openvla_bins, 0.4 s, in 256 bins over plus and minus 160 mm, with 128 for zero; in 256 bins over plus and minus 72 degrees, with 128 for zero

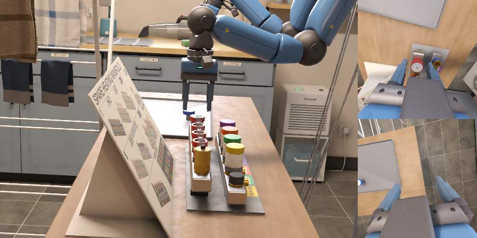R 81 -316 2082, -39 89 25, 2 -27 96, 94. L 49 -36 1459, -5 96 26, 100 5 0, 52. Base. Camera 1338, 5 -96 -27

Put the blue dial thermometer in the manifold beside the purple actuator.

128 128 128 128 128 128 255 125 108 184 129 104 122 147 128 128 128
